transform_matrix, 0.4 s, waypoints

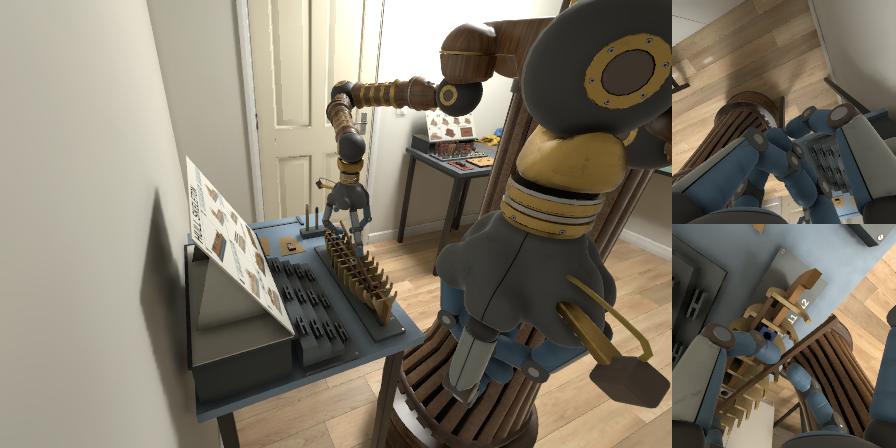R 411 -265 111, 0 1 -100, -99 16 0, 17, tips 0 -18 163, 146 0 158, 0 18 163, -146 0 157. L 581 411 357, -1 0 -100, 94 35 -1, 4, tips 0 17 166, -25 0 113, -1 -7 177, 15 0 151. Base. Camera 812 545 645, -36 -80 -49, -92 39 4
right matrix: -0.165 -0.986 0.000 0.411 -0.986 0.165 0.013 -0.265 -0.013 0.002 -1.000 0.111; gripper: 0.017; thumb: 0.000 -0.018 0.163; index: 0.146 0.000 0.158; middle: 0.000 0.018 0.163; ring: -0.146 0.000 0.157
left matrix: -0.347 0.938 -0.007 0.581 0.938 0.348 0.004 0.411 0.006 -0.006 -1.000 0.357; gripper: 0.004; thumb: 0.000 0.017 0.166; index: -0.025 0.000 0.113; middle: -0.001 -0.007 0.177; ring: 0.015 0.000 0.151
base: 0.000 0.000 0.000

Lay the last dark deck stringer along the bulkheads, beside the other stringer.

right gripper: 0.003; thumb: 0.000 -0.010 0.163; index: 0.146 0.000 0.157; middle: 0.000 0.010 0.163
left matrix: -0.347 0.938 -0.007 0.581 0.938 0.347 0.004 0.411 0.006 -0.006 -1.000 0.357; thumb: 0.000 0.016 0.165; index: -0.026 0.000 0.113; middle: 0.000 -0.008 0.177; ring: 0.018 0.000 0.149
